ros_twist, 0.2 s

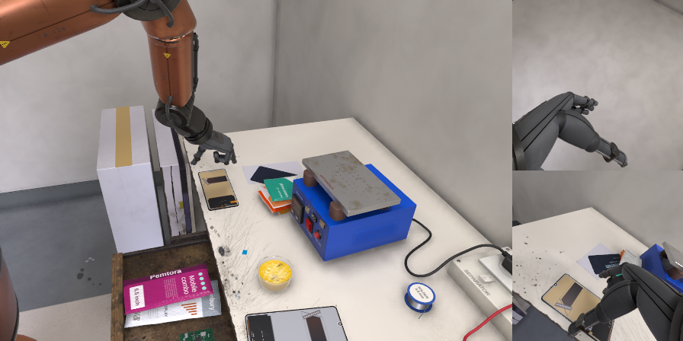R 276 -600 78, 30 11 -95, -2 -99 -12, 61, tips 13 -11 103, 13 89 104, 5 37 63, -9 34 55. L 509 12 350, 63 -78 4, -75 -62 -24, 81, tips 13 10 103, 18 -89 104, 3 -89 105, -11 -90 102. Camera -519 -466 591, 79 -24 -56, -28 -96 2

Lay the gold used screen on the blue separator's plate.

right_twist: {linear: {x: 0.016, y: 0.008, z: -0.117}, angular: {x: -0.41, y: -0.20, z: 0.13}}
right_gripper: {position: 0.061}
right_thumb: {thumb_x: 0.000, thumb_y: 0.000, thumb_z: 0.000}
right_index: {index_x: 0.000, index_y: 0.000, index_z: 0.000}
right_middle: {middle_x: 0.000, middle_y: 0.000, middle_z: 0.000}
right_ring: {ring_x: 0.000, ring_y: 0.000, ring_z: 0.000}
left_twist: {linear: {x: -0.002, y: -0.001, z: 0.002}, angular: {x: 0.00, y: 0.00, z: 0.00}}
left_gripper: {position: 0.081}
left_thumb: {thumb_x: 0.000, thumb_y: 0.000, thumb_z: 0.000}
left_index: {index_x: 0.000, index_y: 0.000, index_z: 0.000}
left_middle: {middle_x: 0.000, middle_y: 0.000, middle_z: 0.000}
left_ring: {ring_x: 0.000, ring_y: 0.000, ring_z: 0.000}
